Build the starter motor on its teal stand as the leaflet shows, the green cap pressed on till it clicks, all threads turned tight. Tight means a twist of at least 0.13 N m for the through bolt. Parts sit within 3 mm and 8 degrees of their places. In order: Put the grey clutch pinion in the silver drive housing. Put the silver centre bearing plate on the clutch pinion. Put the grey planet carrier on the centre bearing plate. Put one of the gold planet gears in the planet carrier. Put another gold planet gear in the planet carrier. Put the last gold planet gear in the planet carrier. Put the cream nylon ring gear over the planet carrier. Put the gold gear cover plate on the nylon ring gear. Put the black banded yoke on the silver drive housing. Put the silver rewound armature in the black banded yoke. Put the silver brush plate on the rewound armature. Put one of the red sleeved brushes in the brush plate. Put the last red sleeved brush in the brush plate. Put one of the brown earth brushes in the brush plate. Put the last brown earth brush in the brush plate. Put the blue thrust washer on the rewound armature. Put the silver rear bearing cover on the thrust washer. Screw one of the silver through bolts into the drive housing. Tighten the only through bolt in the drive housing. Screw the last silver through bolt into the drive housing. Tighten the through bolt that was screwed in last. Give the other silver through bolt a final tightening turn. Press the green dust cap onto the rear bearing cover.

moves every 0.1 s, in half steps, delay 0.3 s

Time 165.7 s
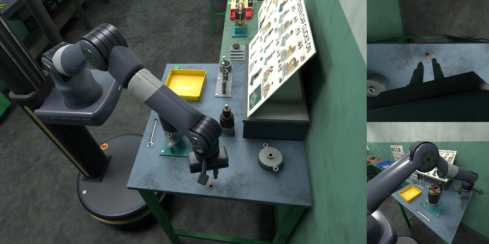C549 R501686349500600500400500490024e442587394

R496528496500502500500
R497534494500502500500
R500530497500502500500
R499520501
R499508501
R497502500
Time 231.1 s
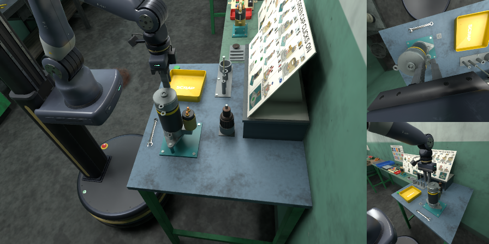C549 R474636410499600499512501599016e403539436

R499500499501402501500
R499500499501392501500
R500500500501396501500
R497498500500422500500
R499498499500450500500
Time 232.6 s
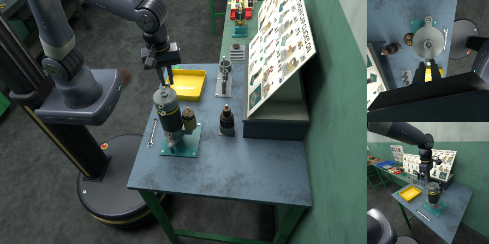C549 R474636410500600500402500481016e403539436

R499500499501392501500
R497498500500390500500
R499498501500392500500
R500500500501392501500
R499500499501392501500
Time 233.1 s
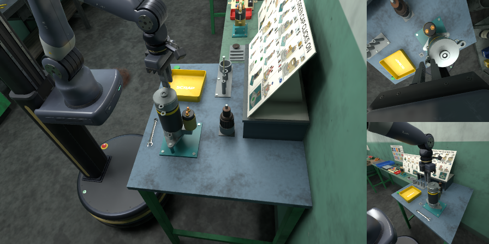C549 R475636410500600500466500406016e403539436

R499500499500392500500
R499498499500392500500
R500498500501390501500
R500500500501392501500
R499500499500390500500
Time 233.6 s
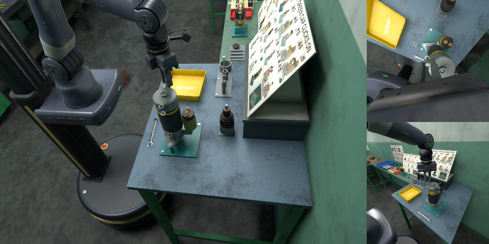C549 R475636410500600500563500422016e403539436

R499500499500390500500
R499500499500396500500
R499500499500422500500
R499498499500450500500
R500498500500462500500
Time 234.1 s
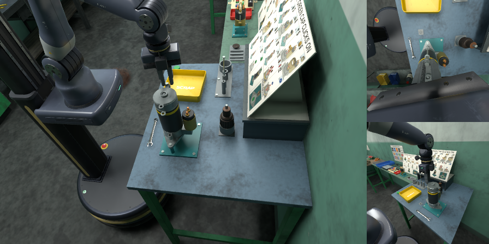C549 R475636410499600500599501513016e403539436

R500498500500464500500
R499500499500466500500
R499500499500466500484
R499500499501476501500
R501498501501488499500
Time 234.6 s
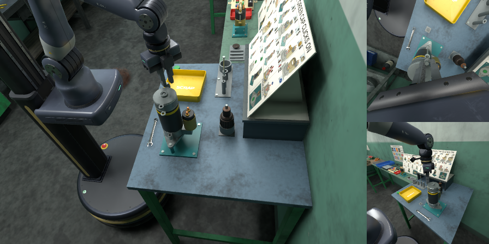C549 R475636410500600499582501557016e403539436

R501498501501498499500
R501498501500508500500
R501498501500526500500
R501498501499544499500
R501498501500574497500
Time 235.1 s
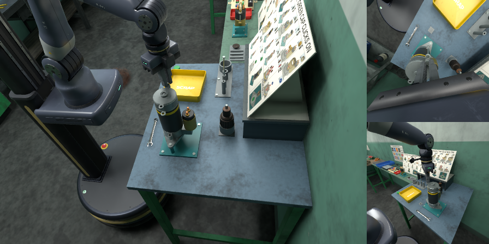C549 R474636410499600500574501568010e403539436

R503498503500600497500
R503498503499612499500
R504498501499612499500
R504498501500614497500
R504498501500612497500
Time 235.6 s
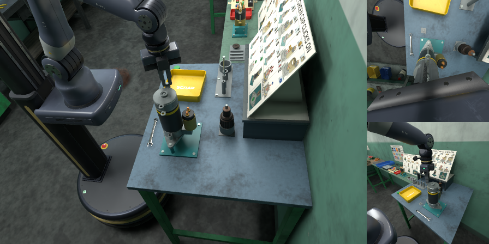C549 R474636410499600500598501522009e403539436

R504498501500614497500
R504498501500614497500
R506498500498612496500
R506498500497614497500
R506498500499614499500
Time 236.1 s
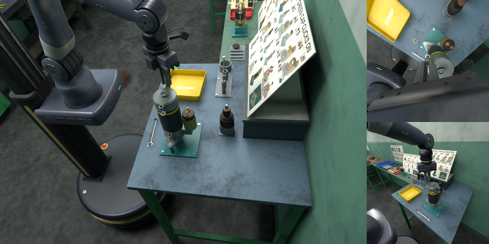C549 R474636410499600500560501420009e403539436

R506498500500612497500
R506498500498614496500
R506498500497614497500
R506498500497614497500
R506498500498614496500
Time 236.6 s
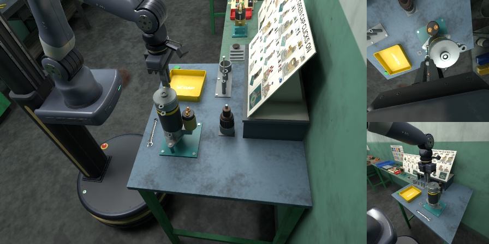C549 R474636410499600501461500408009e403539436

R506498497498614496500
R506498497498612496500
R504498498497612497500
R504498498497612497500
R504498498497614497500
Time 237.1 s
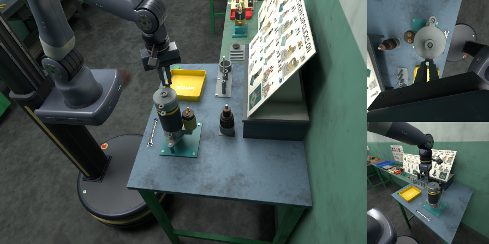C549 R474636410499600500401499489009e403539436

R504498498498614496500
R504498498498614496500
R504498498499606499500
R504498498499566499500
hold
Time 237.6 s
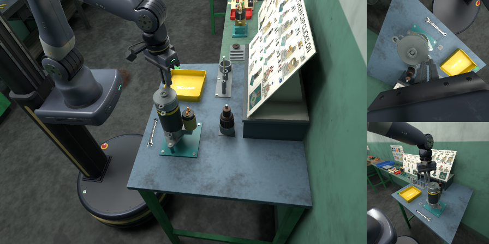C549 R474636410500600500441500580009e403539436

hold
hold
R500500500500500500500
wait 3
R500500500500500500500
hold
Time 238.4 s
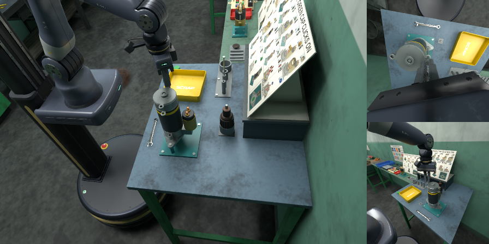C549 R474636410499600500475500597009e403539436

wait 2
R501498499499498499510
R503498500500492497507
R501498499501474499500
R499498499500452500500
R499500499500426500500
R499500501500406500500
R497500500501400501500
R499500499501398501500
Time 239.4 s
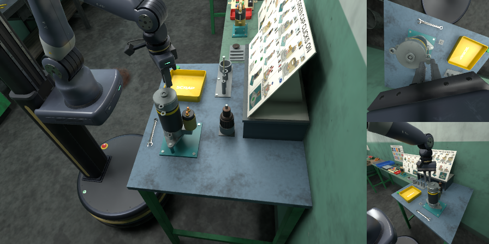C549 R475636410500600500462500592016e403539436

R499500499501396501500
R500498500500398500500
R500498500500396500500
R500500500501398501500
R500500500501396501500
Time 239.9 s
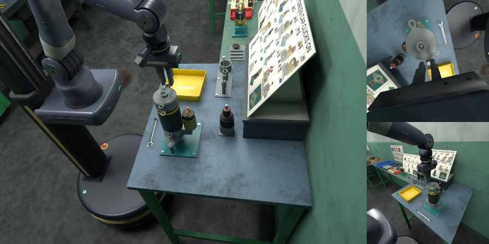C549 R475636410500600500402500518016e403539436

R501500499500398500500
R499500499500396500500
R499500499501396501500
R499498499501398501500
R500498500501398501500
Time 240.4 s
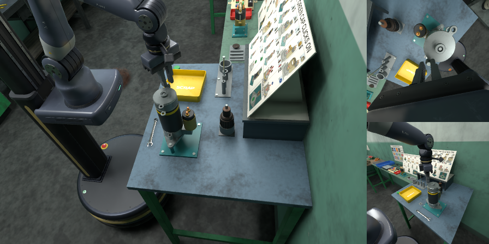C549 R475636410500600500429500429016e403539436

R499500501501396501500
R497500500500396500500
R499500499500398500500
R499498499501398501500
R500500500501396501500
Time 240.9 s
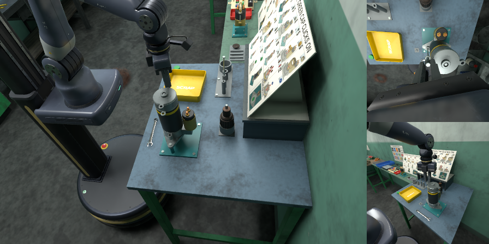C549 R475636410500600500510500401016e404540436

R500500500500404500484
R499500499500436500500
R500500497500472500500
R504498496500496497500
R504498496500508497500
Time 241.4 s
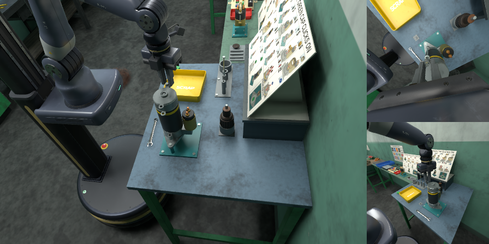C549 R475637410499600500591501460015e404540436

R504498496499526499500
R503498494499544499500
R501498496499570499500
R501498496499596499500
R501498496499604499500
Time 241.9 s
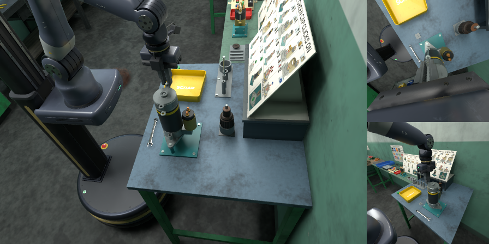C549 R474637410499600501593501463010e403540436

R501498496499606499500
R500498497499608499500
R500498497497608500500
R501498499497608500500
R500498500499606499500
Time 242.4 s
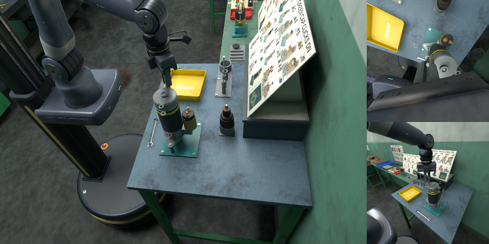C549 R474637410500600501536501407010e403539436

R500498500500604497500
R501498501500606497500
R501498501499604499500
R501498501499604499500
R503498503500604497500
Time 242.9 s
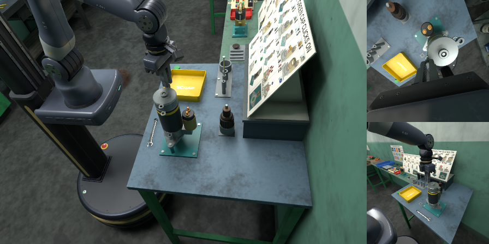C549 R474637410500600500440500420010e403539436

R503498503500604497500
R504498504500604497500
R504498504500606497500
R504498501500606497500
R504498501500606497500
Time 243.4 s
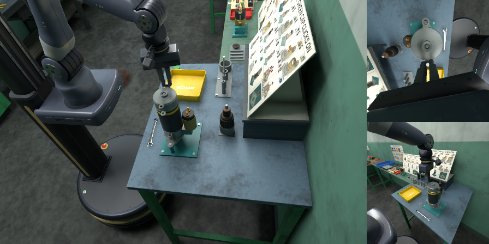C549 R474637409500600499400500505010e403539436

R506498500500604497500
R506498500498604496500
R506498500497606497500
R506498500497598497500
R506498500500560497500
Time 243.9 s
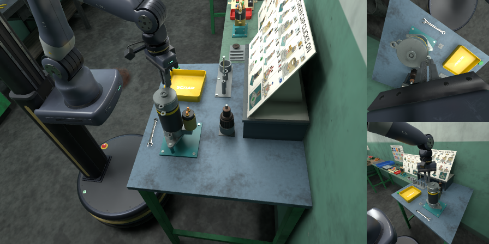C549 R474637410499600500450499587009e403539436

R506498500500522497500
hold
hold
R500500500500500500500
hold
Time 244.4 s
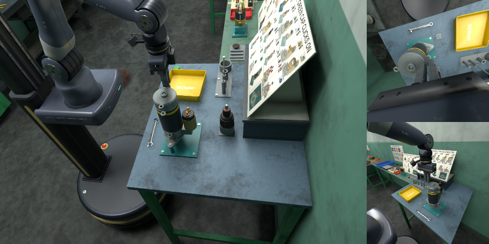C549 R474637410499600500515500599009e403539436

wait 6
R500500500500500500510
R503498500499496499507
R504498498500488497500
R501498499501470499500
R500498500500450500500
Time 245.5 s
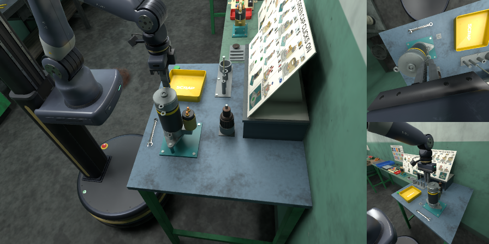C549 R474637410499600500515500599010e403539436

R500500500500424500500
R499500499500402500500
R499500499501394501500
R497498500501390501500
R497500500501392501500
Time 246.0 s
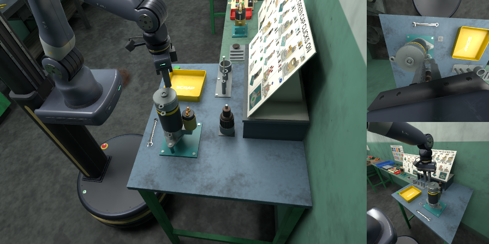C549 R475637410500600499476501597016e403539436

R500500500500390500500
R500500500501390501500
R499498499501392501500
R500500497501392499500
R500500500501390499500
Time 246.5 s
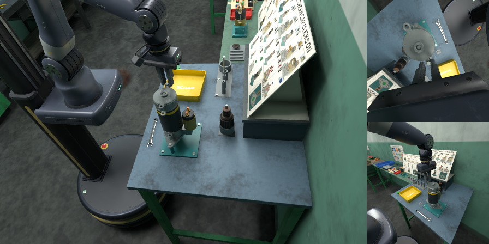C549 R475637410500600500405500531016e403539436

R499500501501392501500
R500500500501390501500
R499500499500390500500
R499498499500390500500
R497498500501390501500
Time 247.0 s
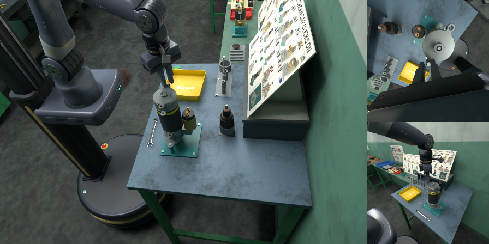C549 R475637410500600500424501435016e403539436

R497500500501392501500
R499500499500392500500
R500500500500390500500
R500500500500392500500
R499500499500392500500
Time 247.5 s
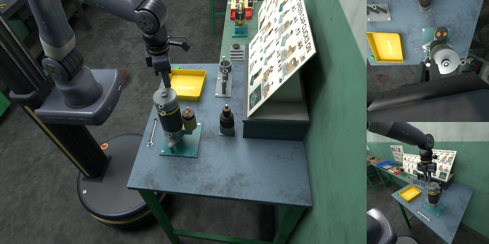C549 R474637410500600501518501402016e403540436

R497498500501390501500
R497498500501392501500
R500500500500392500500
R500500500500398500484
R499498499500432500500
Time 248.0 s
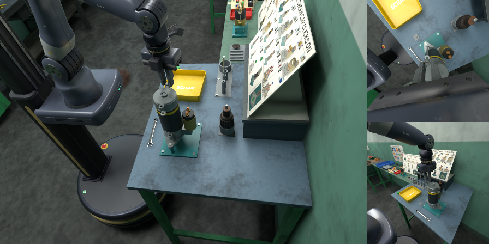C549 R474637410499600500594501465016e404540436

R504498498500472497500
R504498498499496499500
R504498498500508500500
R504498498501526499500
R504498498500544497500
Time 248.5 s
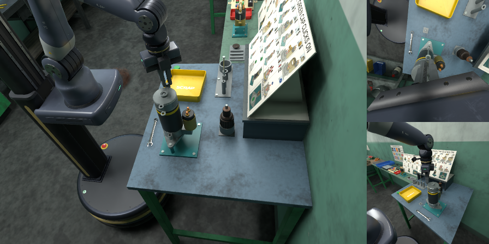C549 R474637410499600500593501536009e403539436

R504498498497574497500
R504498498497600497500
R504498498499612499500
R504498498500614497500
R504498498497612497500
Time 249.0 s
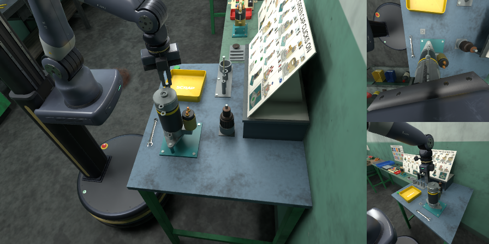C549 R474637410499600500600501503009e404540436

R504498498497612497500
R504498498498612496500
R504498498500614497500
R503498500499614499500
R503498500499614499500
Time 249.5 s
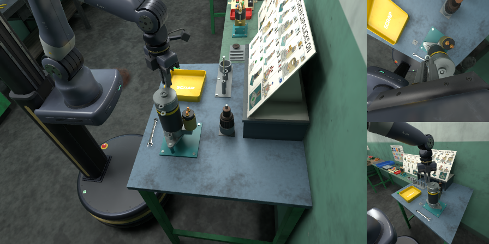C549 R474637410499600500554501416009e404540436

R503498500497612497500
R503498500498614496500
R503498500500614497500
R503498500500614497500
R503498500499612499500
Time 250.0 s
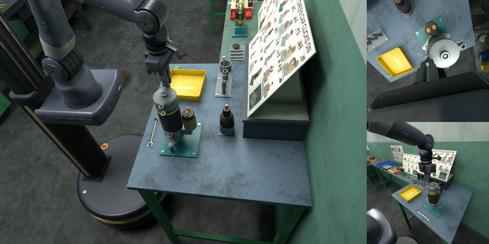C549 R474637410499600500454500411009e403539436

R504498498499614499500
R504498498499612499500
R506498500497612497500
R506498500497612497500
R506498500498612496500
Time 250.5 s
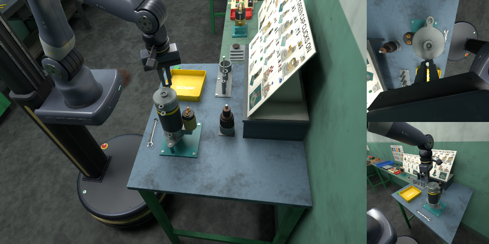C549 R474637410499600500400499496009e403539436

R506498500498614496500
R504498498498614496500
R504498498497614497500
R504498498497604497500
R504498498499568499500
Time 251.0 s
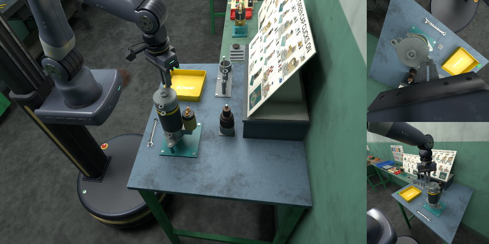C549 R474637410499600500446500584009e404540436

R504498498500526497500
hold
hold
R500500500500500500500
hold
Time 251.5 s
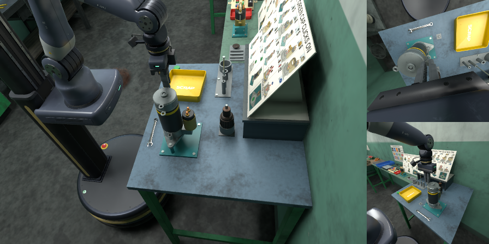C549 R474637410499600500514500599009e404540436

hold
hold
R500500500500500500500
hold
hold
hold
R500500500500500500510
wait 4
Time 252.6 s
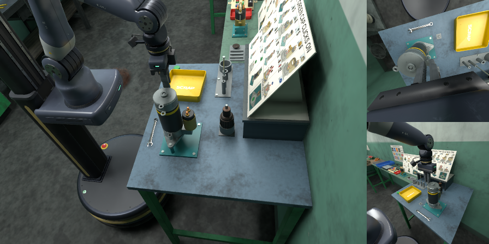C549 R474637410499600500514500599016e403540436

hold
R501484499499500499500
R504470501500496497500
R514462511500484497500
R525462524500470500505
R545480543500458500500
R561502561500450500500
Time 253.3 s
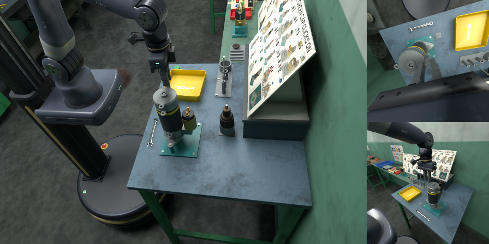C549 R475634410500600500512500599019e402539436

R571516571501444501500
R575522575501440501500
R575526572500440500500
R574526573501440499500
R574526573501440499500
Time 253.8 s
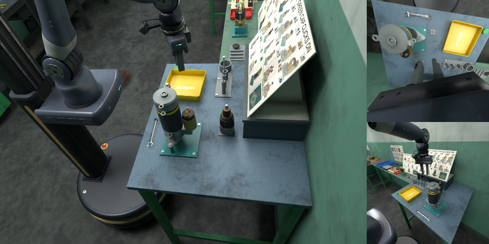C549 R488631423500600500471500596024e410542439

R574528573501442499500
R574528573501442499500
R575528572501440499500
R568528565501446499500
R556530557500454500500
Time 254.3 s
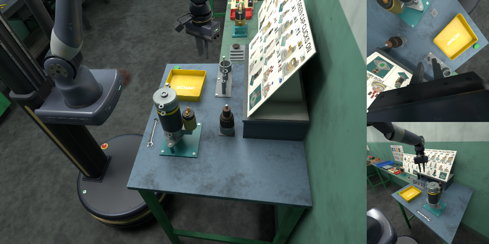C549 R509638444500600499424500565024e429551445

R535528536501474499500
R516526515501492499500
R503514503
hold
hold
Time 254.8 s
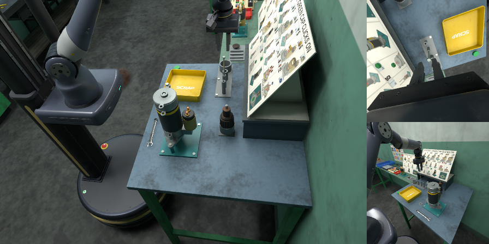C549 R525647461500600500403500526024e444564452

hold
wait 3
R497496497
hold
hold
hold
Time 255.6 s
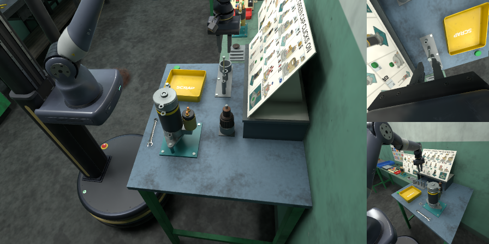C549 R526649461500600500403500526024e445565452

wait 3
R496498499500478500500
R494500500500456500500
R496500502500446500500
R496498502500444500500
R494498503501446501500
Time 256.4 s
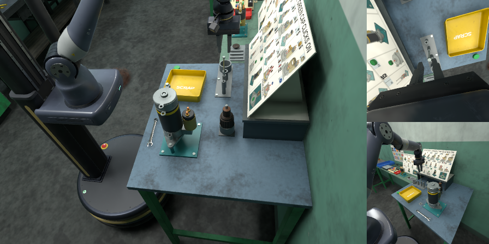C549 R526649461500600500401500515024e444565452

R494498503501452501500
R497500500500470500500
hold
hold
hold
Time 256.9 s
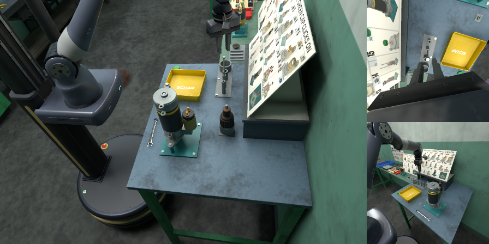C549 R525649462500600500405500468024e444565453

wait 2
R497504500
R497512500500502500500
R497522497
R497530497500504500500
R499526499
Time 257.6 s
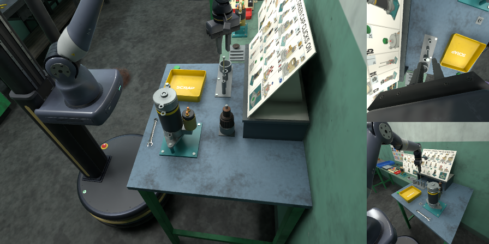C549 R525650462500600500406500466024e444565453

R497516500
R497506500
hold
hold
R497498497500500500482
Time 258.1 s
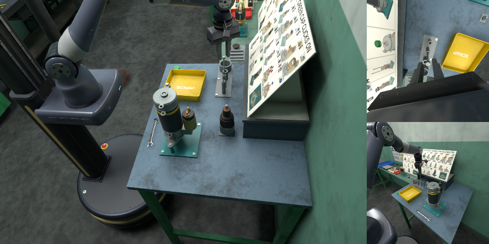C549 R525656462500600500405500468024e446567453

hold
hold
hold
hold
hold
R499498499500500500496
